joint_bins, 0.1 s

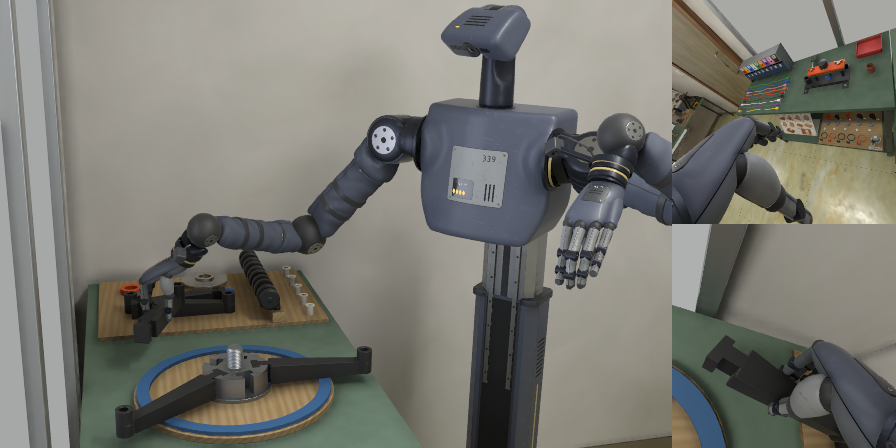R joints 5 39 12 93 7 -84 54, 470 -580 101, 0 -1 -100, 43 -90 1, 30, tips 13 25 128, 22 70 129, 3 69 131, -15 68 126, -29 89 109. L joints 43 71 -13 130 71 -97 42, 440 329 384, 0 0 -100, -100 0 0, 96, tips 15 12 123, 21 -106 124, 4 -106 125, -13 -107 122, -28 -104 102. Torso joints 775. Base. Camera 1683 735 796, -79 -55 -27, -57 82 2

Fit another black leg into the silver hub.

126 131 127 131 140 135 113 40 128 128 128 128 128 128 128 128 128 128 128 128 128 128 128 128 128 128 128 128 128 128 255 128 128 128 128 128 128 128 128 128 128 128 128 128 128 128 128 128 128 128
